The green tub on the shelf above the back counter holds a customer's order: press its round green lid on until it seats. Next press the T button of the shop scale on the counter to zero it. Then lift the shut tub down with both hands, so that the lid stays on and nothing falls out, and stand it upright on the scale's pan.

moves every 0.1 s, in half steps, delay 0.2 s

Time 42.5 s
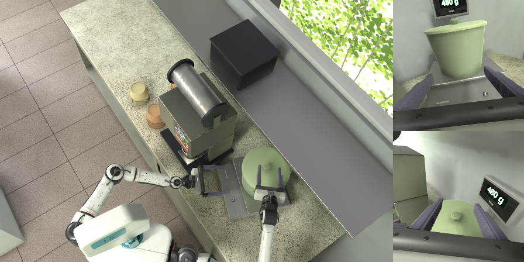C563 R590909409514531594599500485079e565920280 L545958413597522513513500401128e408920407

done
